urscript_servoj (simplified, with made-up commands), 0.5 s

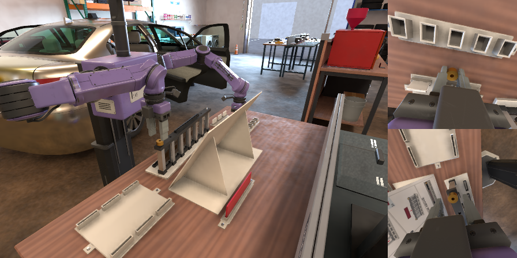R joints 130 77 63 136 -39 -113 -161, 356 -260 186, 0 0 -100, -96 26 0, 48. L joints 105 49 54 89 -57 -78 44, 547 293 25, 1 0 -100, -23 -97 0, 26. Torso joints 791. Base. Camera 711 -830 537, -32 83 -45, 93 36 -1
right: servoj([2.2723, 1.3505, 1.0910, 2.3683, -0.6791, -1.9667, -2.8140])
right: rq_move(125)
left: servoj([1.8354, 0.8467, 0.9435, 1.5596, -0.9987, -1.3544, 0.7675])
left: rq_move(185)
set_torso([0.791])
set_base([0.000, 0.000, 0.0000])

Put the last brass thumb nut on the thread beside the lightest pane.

right: servoj([2.2710, 1.3511, 1.0904, 2.3693, -0.6816, -1.9652, -2.8145])
left: servoj([2.0037, 0.8834, 0.9364, 1.6562, -0.8861, -1.4968, 0.9852])
left: rq_move(254)
